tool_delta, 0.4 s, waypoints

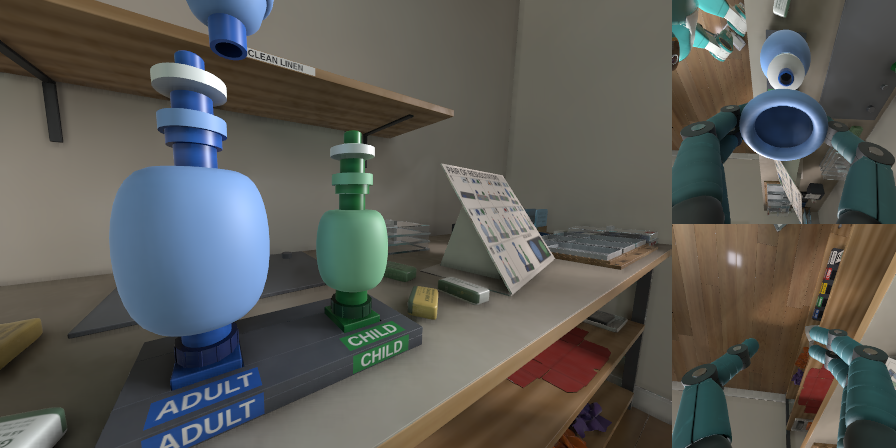R 414 57 148, 0 100 0, -67 0 75, 56, tips 0 -37 146, 12 36 147, -12 36 147. L -101 -181 224, 12 99 8, -49 0 87, 65, tips 0 45 145, 12 -36 147, -12 -38 147. Base. Camera 184, 0 11 99, 100 0 0

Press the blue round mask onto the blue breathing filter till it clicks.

R500500500500500500501t500500500i500500500m500500500 L531501507503502500485t500485499i500516497m500516497 B500500500
